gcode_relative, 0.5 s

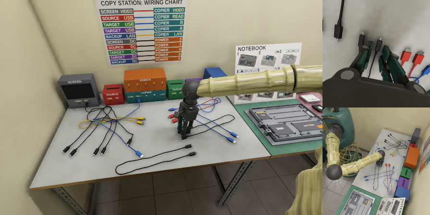R 606 -307 820, 0 7 -100, 100 5 0, 26. Base. Head -18 40. Camera 131 -28 1413, 73 -24 -64, -31 -95 0

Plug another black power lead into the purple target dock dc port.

G91 G1 X0.8 Y0.0 Z-0.3 A-0.2 B-0.1 C0.0 S16.1
